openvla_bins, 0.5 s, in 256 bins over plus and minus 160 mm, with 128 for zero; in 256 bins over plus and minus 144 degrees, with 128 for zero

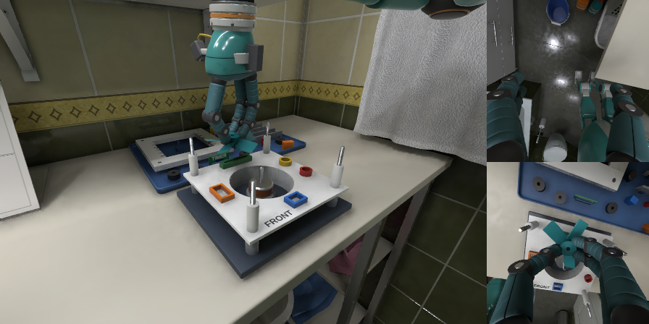R -19 -51 370, -3 85 53, 60 -41 69, 14, tips 0 -18 145, 12 14 147, -12 14 146. L -390 38 -78, 0 90 44, 70 -32 64, 126, tips 0 75 145, 12 -74 147, -12 -74 147. Base. Head -46 26. Camera 968, 0 -90 -44

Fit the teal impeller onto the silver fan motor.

162 135 93 123 129 126 0 128 126 129 128 130 129 128 130 129 128 128 128 128 128 128 255 128 128 128 128 128 128 128 128 128 128 128 128 128 128
